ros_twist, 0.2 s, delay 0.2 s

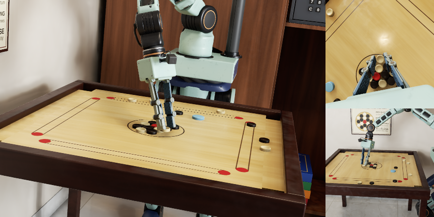R 641 26 42, 17 31 -94, 87 -49 -1, 29. Base. Camera 1981 273 428, -95 -18 -25, -22 97 11

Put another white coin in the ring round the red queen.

twist: {linear: {x: 0.002, y: -0.006, z: -0.037}, angular: {x: -0.04, y: -0.02, z: -0.04}}
gripper: {position: 0.024}
cmd_vel: {linear: {x: 0.000, y: 0.000}, angular: {z: 0.00}}
